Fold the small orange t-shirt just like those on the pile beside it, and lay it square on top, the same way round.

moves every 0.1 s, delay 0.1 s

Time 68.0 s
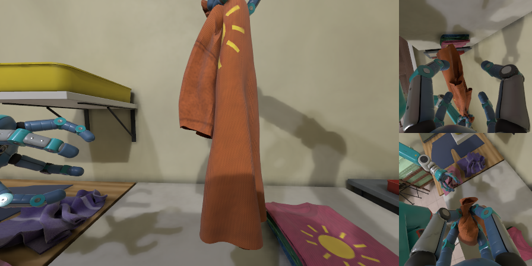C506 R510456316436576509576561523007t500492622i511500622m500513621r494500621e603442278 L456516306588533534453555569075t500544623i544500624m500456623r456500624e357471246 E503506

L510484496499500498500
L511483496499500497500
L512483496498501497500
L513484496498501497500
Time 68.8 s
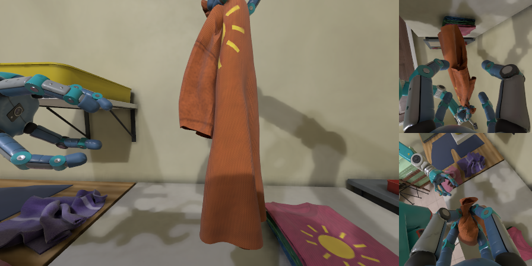C506 R510456316436576509576561523007t500492622i511500622m500513621r494500621e603442278 L467503303591528531459562566076t500545623i544500624m500455623r455500624e359467250 E503506

L518488498498501497500
L518490498498501496500
L518493499498500496500
L518495499498500496500
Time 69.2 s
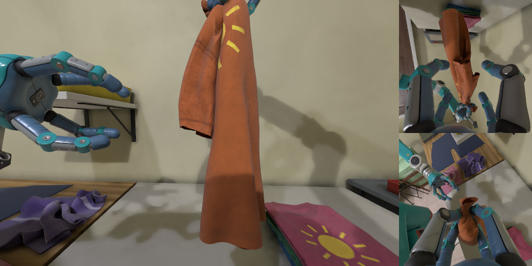C506 R510456316436576509576561523007t500492622i511500622m500513621r494500621e603442278 L474498303593524529463567565076t500545623i544500624m500455623r455500624e361468257 E503506

L519497499
L518498500
L519499501
L519500503
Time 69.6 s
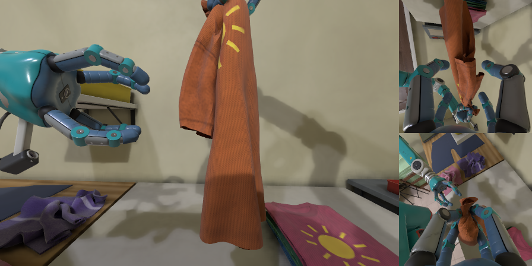C506 R510456316436576509576561523007t500492622i511500622m500513621r494500621e603442278 L483497302594521528465569563076t500545623i544500624m500455623r455500624e365470266 E503506

L518500504
L517499504
L517499504
L517500505
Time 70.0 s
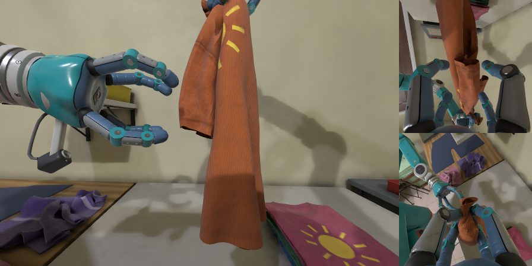C506 R510456316436576509576561523007t500492622i511500622m500513621r494500621e603442278 L491497304594521528465569563076t500545623i544500624m500455623r455500624e371471275 E503506

L516501505
L514501505
L512501504
L511501503
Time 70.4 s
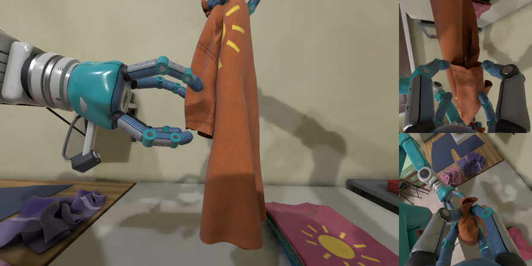C506 R510456316436576509576561523007t500492622i511500622m500513621r494500621e603442278 L498498307594521529465569563076t500545623i544500624m500455623r455500624e377472282 E503506

L507500502
L502499500
hold
hold
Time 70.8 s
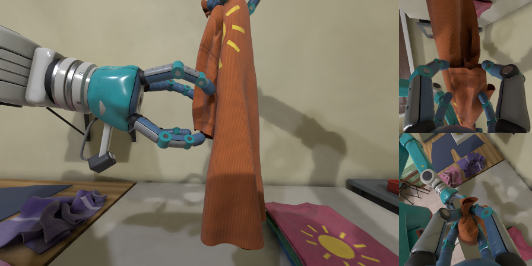C506 R510456316436576509576561523007t500492622i511500622m500513621r494500621e603442278 L501499308594521529465569563076t500545623i544500624m500455623r455500624e380473285 E503506

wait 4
Lt500495500i495500500m500505500r505500500
L501499500
L502498500t500495500m500505500
Lt500495500i495500500m500505500r505500500
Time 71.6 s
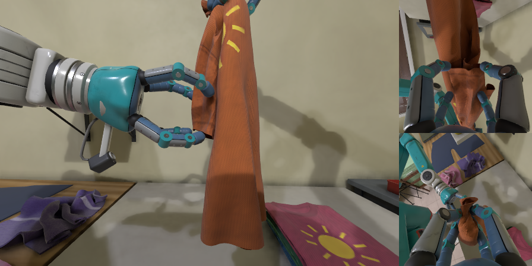C506 R510456316436576509576561523007t500492622i511500622m500513621r494500621e603442278 L501499308594521529465569563069t500541623i541500624m500458623r459500624e380473285 E503506

L502498499t500495500i494500500m500505500r506500500
L502499500t500495500m500505500
L502499500t500495500i494500500m500505500r506500500
Lt500495500i494500500m500505500r506500500
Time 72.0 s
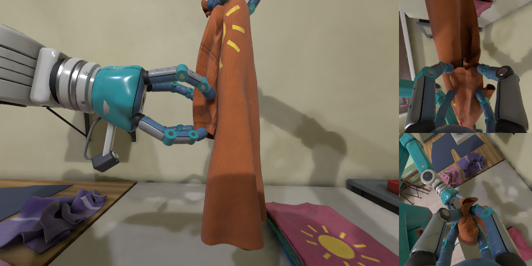C506 R510456316436576509576561523007t500492622i511500622m500513621r494500621e603442278 L502498308594521529465569563058t500535623i535500624m500464623r464500624e381473286 E503506

L501498499t500495500i494500500m500505500r506500500
Lt500495500i494500500m500505500r506500500
Lt500495500i494500500m500505500r506500500
Lt500495500i494500500m500505500r506500500
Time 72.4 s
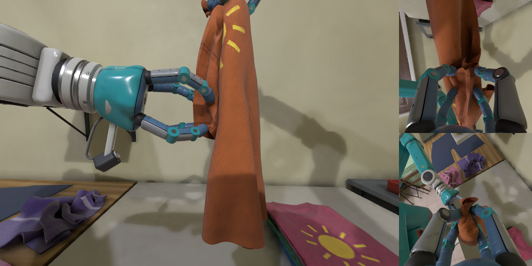C506 R510456316436576509576561523007t500492622i511500622m500513621r494500621e603442278 L502498308594521529465569563046t500529623i529500624m500469623r471500624e381473286 E503506

Lt500495500i494500500m500505500r506500500
Lt500495500i494500499m500505500r506500499
Lt500495500i494500499m500506500r506500499
Lt500495500i494500500m500506500r506500500
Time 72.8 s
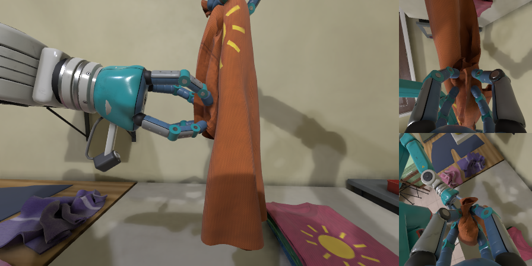C506 R510456316436576509576561523007t500492622i511500622m500513621r494500621e603442278 L502498308594521529465569563035t500523623i522500623m500475623r478500623e381473286 E503506

Lt500495500i495500500m500506500r505500500
Lt500495500i495500500m500506500r505500500
Lt500495500i494500500m500506500r506500500
Lt500495500i495500500m500506500r506500500
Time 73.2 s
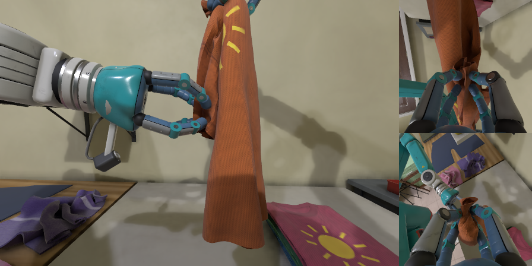C506 R510456316436576509576561523007t500492622i511500622m500513621r494500621e603442278 L502498308594521529465569563022t500517623i516500623m500481624r484500623e381473286 E503506

Lt500495500i494500500m500506500r506500500
Lt500495500i494500500m500506500r506500500
Lt500495500i494500500m500506500r506500500
Lt500495500i494500499m500507499r506500499
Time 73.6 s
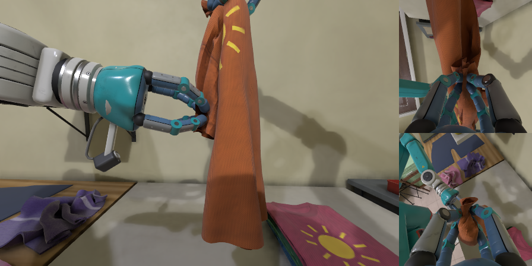C506 R510456316436576509576561523007t500492622i511500622m500513621r494500621e603442278 L502498308594521529465569563010t500511623i510500624m500488624r490500624e381473286 E503506

Lt500494499i493500499m500507499r507500499
Lt500493499i491500501m500508499r509500501
Lt500497498m500505498r510500500
Lt500495497i492500495m500508496r511500497
Lt500484491i474500485m500523486r526500485
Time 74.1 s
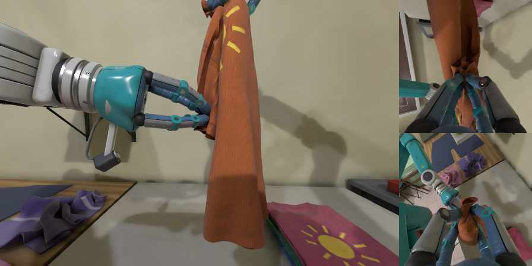C506 R510456316436576509576561523007t500492622i511500622m500513621r494500621e603442278 L502498308594521529465569563007t500509625i509500628m500489626r491500628e381473286 E503506

Lt500475484i461500470m500536473r539500470
Lt500470477i455500458m500542461r546500457
hold
Lt500473478m500541462r545500458
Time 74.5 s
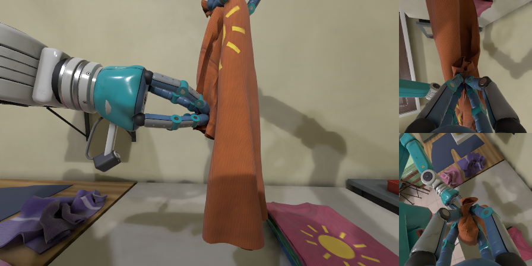C506 R510456316436576509576561523007t500492622i511500622m500513621r494500621e603442278 L502498308594521529465569563002t500506623i508500627m500490625r493500628e381473286 E503506

Lt500475479
hold
hold
Lt500475480
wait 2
L496497499
R500499499500501500500 L491495498500501501500
L488493498500501502500
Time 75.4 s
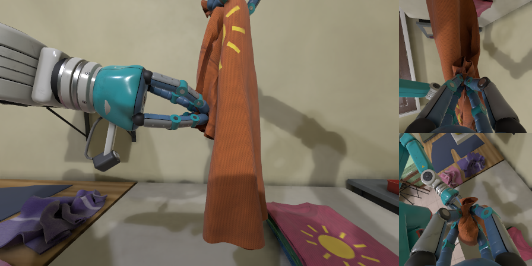C506 R510456316436576509576561523007t500492622i511500622m500513621r494500621e603442278 L502498308594521529465569563001t500504622i508500627m500490625r493500628e381473285 E503506

R500499499500501499500 L487493499500500503500
R500499499500501499500 L486492499500500503500
R500500499500502499500 L485491498500501503500
R500500498 L484490498500501503500
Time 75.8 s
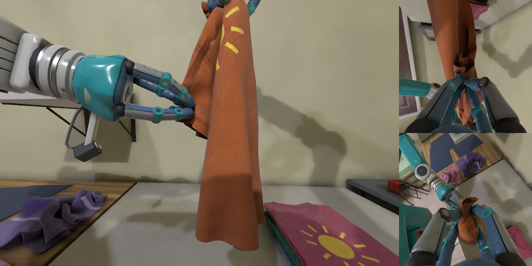C506 R510456316437577510577560521007t500492622i511500622m500513621r494500621e603441278 L496496308593525528463568563001t500504622i508500627m500490625r493500628e377466280 E503506

R500499498500501500500 L484489499500500503500
R500499499500502500500 L484488499500500504500
R500500499500502499500 L484487499500501504500
R500500499500502499500 L485486499500501504500
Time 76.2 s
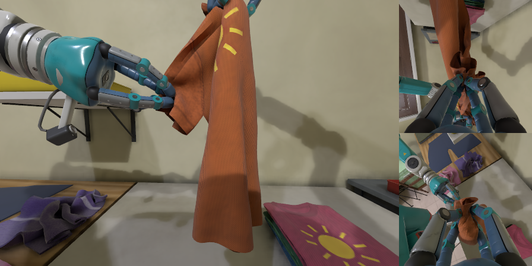C506 R510456316438577512578560519007t500492622i511500622m500513621r494500621e603441278 L489492308592529527460566564001t500504622i508500627m500490625r493500628e373456272 E503506

R500500499500502499500 L485485499500500504500
R500500499500502499500 L486484499500500504500
R500500498500502499500 L487483500500501504500
R500500498500502499500 L488482500500501505500
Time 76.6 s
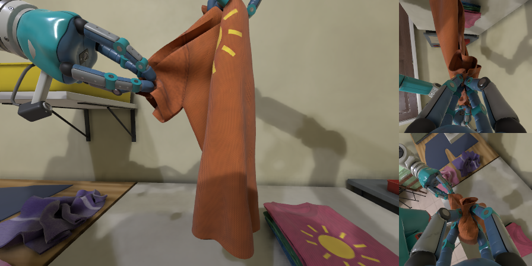C506 R510457316439578514579558516007t500492622i511500622m500513621r494500621e603440277 L482486308590535526457564564001t500504622i508500627m500490625r493500627e373444263 E503506

R501500499500502500500 L488481500500501505500
R501500499500502500500 L489479500500501506500
R500500499500503499500 L489478501500500506500
R500500499500503499500 L489477500499500506500e504484482
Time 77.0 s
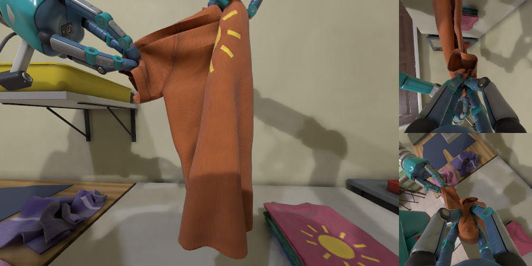C506 R510458316440579516580558514007t500492622i511500622m500513621r494500621e603439277 L477479308587542525453560564001t500504622i508500627m500490625r494500627e375433254 E503506

R500500499500502499500 L490476500499500506500e503489485
R500500499500502499500 L491475501499500506500e504490487
R500500499500502499500 L493475501499501506500e505491490
R500500499499502499500 L495475501499501506500e505492494
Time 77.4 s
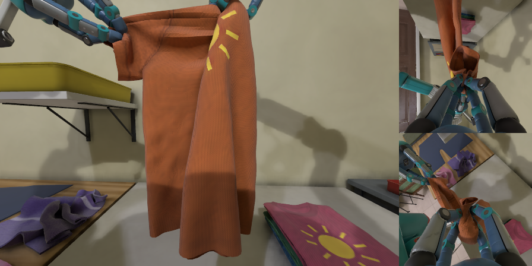C506 R510459316442580518582557510007t500492622i511500622m500513621r494500621e603438276 L473469309583550524448557564001t500504622i508500627m500490625r494500627e377427247 E503506

R500500499499502499500 L498476501500500505500e505493497
R500500499500502499500 L500477501500500504500e505494499
R500500499500502499500 L501478500499500504500e504496501
R500500499500502499500 L501478500499500504500e504497502
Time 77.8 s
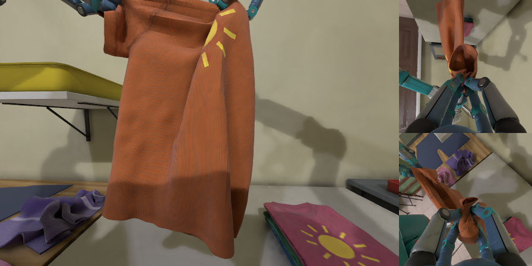C506 R510459316444581519583556507007t500492622i511500622m500513621r494500621e602438276 L471459310579556523444553564001t500504622i508500627m500490625r494500627e379423245 E503506

R500500499500502499500 L501479500499500503500e505497503
R500500499500502500500 L502480500499500503500e505497504
R500500499500502500500 L502480500499500503500e505497505
R501500499500502499500 L503481500499500503500e505497505
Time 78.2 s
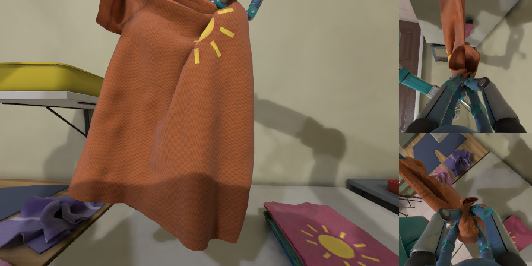C506 R510460316445581521583555504007t500492622i511500622m500513621r494500621e602437276 L472450310576561522441551563001t500504622i508500627m500490625r494500627e381422246 E503506

L503482500e505498506
R500499499500501499500 L504483500500500502500e504499507
R500500499500502499500 L504484499500500503500e505499507
L504485499499500502500e506498506
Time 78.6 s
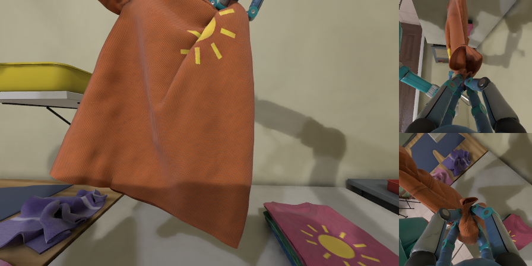C506 R510460316447582522584554502007t500492622i511500622m500513621r494500621e602436275 L473443311573564522439549562001t500504622i508500627m500490625r494500627e383421248 E503506

R500499499500501500500 L504486499499500501500e506497505
R500499499 L503490499e504497504
L501495499500500501500e502499502
hold
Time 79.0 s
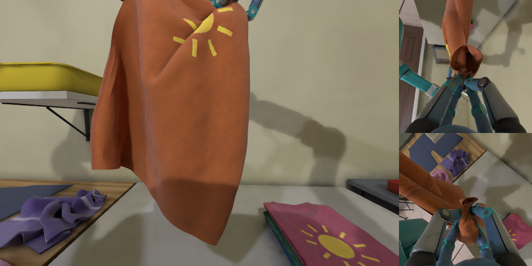C506 R510460316447582523584554501007t500492622i511500622m500513621r494500621e602436275 L475438311572566521437548561001t500504622i508500627m500490625r494500627e386420251 E503506

hold
hold
hold
hold
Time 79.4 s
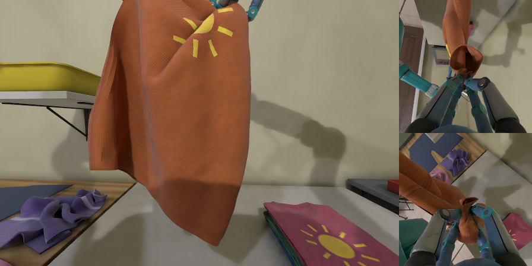C506 R510460316447582523584554501007t500492622i511500622m500513621r494500621e602436275 L475438311571567521437548561001t500504622i508500627m500490625r494500627e386419251 E503506

Ri464500470m500469475r530500472 L500497499
Rt500513490i476500482m500480485r519500484
Rt500486501i506500499m500508500r488500501 L501497499e498503504
Rt500462502i534500501m500532502r461500503 L501496499e498504506
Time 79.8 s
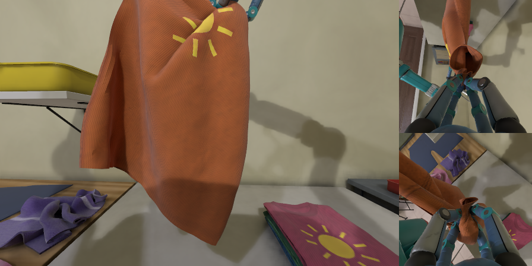C506 R510460316447582523584554501008t500492622i511500623m500513621r494500621e602436275 L475438311571567521437548561001t500504622i508500627m500490625r494500627e386419251 E503506

Rt500462502i540500501m500537502r455500502 L501496500
Rt500468499i534500500m500533500r457500498 L501497499
Rt500487499i516500499m500515499r480500498 L502497498
Rt500496499m500504499r495500499 L502496498
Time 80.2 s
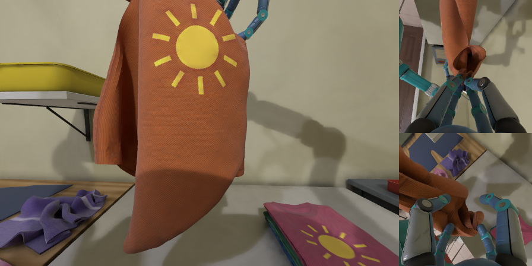C506 R510461316448582523584554501078t500454624i545500624m500546624r454500624e602436275 L476437311571567521437548561001t500504622i508500627m500490625r494500627e386420252 E503506

R500498499r503500501 L502496499
Rm500499500 L502497499
L502497499
L502496499
